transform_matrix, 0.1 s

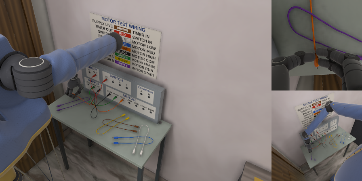R 686 126 33, 2 10 -99, -96 28 1, 3, tips 0 -15 158, 15 6 160, -15 14 160. Camera -417 -861 1178, 73 30 -61, 41 -91 3
matrix: -0.284 -0.959 0.020 0.686 -0.954 0.285 0.098 0.126 -0.100 0.009 -0.995 0.033; gripper: 0.003; thumb: 0.000 -0.015 0.158; index: 0.015 0.006 0.160; middle: -0.015 0.014 0.160

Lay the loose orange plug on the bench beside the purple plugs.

matrix: -0.283 -0.959 0.018 0.686 -0.954 0.283 0.097 0.126 -0.098 0.011 -0.995 0.042; gripper: 0.000; thumb: 0.000 -0.011 0.156; index: 0.015 0.003 0.158; middle: -0.015 0.009 0.158
